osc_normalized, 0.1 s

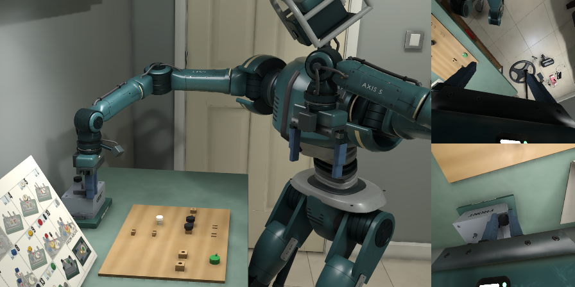R 558 -335 98, 0 -1 -100, 64 76 -1, 22. L 308 249 314, 0 0 -100, 0 100 0, 110. Base. Camera 1094 943 671, -58 -76 -30, -80 59 3

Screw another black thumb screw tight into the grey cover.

[0.006, 0.004, 0.000, 0.002, -0.002, -0.353, 0.67, 0.000, 0.000, 0.000, 0.000, 0.000, 0.000, -1.00, 0.000, 0.000, 0.000]
